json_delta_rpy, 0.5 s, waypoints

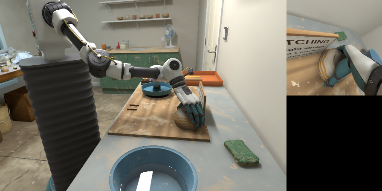R 357 -716 41, -1 0 -100, 1 -100 0, 96, tips 16 -21 118, 21 110 122, 3 110 123, -13 108 121, -27 102 104. Base. Camera -164 -1188 412, 49 79 -36, 84 -54 -5

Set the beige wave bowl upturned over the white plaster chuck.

{"arm": {"position": {"x": -14.5, "y": 12.7, "z": 69.4}, "rotation": {"roll": 0.1, "pitch": -0.2, "yaw": 0.2}, "thumb": {"thumb_x": -2.1, "thumb_y": 7.0, "thumb_z": 2.0}, "index": {"index_x": -0.7, "index_y": -10.4, "index_z": 3.3}, "middle": {"middle_x": 0.3, "middle_y": -4.2, "middle_z": 1.1}, "ring": {"ring_x": 0.7, "ring_y": -0.4, "ring_z": 0.3}, "little": {"little_x": -0.2, "little_y": 1.0, "little_z": -0.1}}, "base": {"forward": 0.1, "left": -0.1, "turn_left": 0.0}}
